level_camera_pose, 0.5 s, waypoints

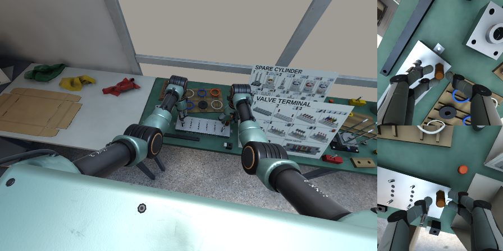R 218 721 448, 0 100 0, 98 0 19, 30, tips 0 -24 146, 12 23 146, -12 23 147. L -45 719 493, 0 100 0, -45 0 89, 16, tips 0 19 144, 12 -21 146, -12 -7 142. Base. Camera 788, 0 86 50, 100 0 0
R555680362500600500598500519030t500500500i500500500m500500500 L489680373500600500455500589016t500500500i500500500m500500500 B500500500

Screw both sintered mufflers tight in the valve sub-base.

R554675362500600500599500516031t500499500m500501500 L487676372500600500451500587031t500504501i500498500m500483505
